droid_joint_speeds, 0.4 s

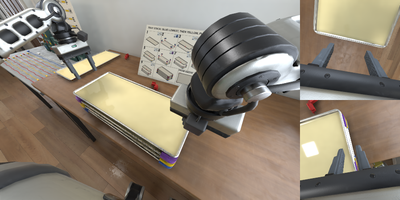R joints 105 18 -85 130 -86 99 129, 294 -41 1035, 28 -9 -96, -30 -95 0, 28. L joints 86 70 -70 83 -82 106 -90, 434 420 1032, -5 -18 -98, -96 27 0, 73. Torso joints 406. Base. Camera 117 24 1281, 67 21 -71, 29 -96 0

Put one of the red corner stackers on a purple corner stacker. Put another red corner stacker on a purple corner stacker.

[-0.01, 0.46, 0.03, 0.06, -0.14, 0.01, -0.68, 0.79, 0.06, -0.22, 0.02, 0.18, 0.02, 0.10, 0.02, 0.78, 0.009, 0.000, 0.000, 0.000]
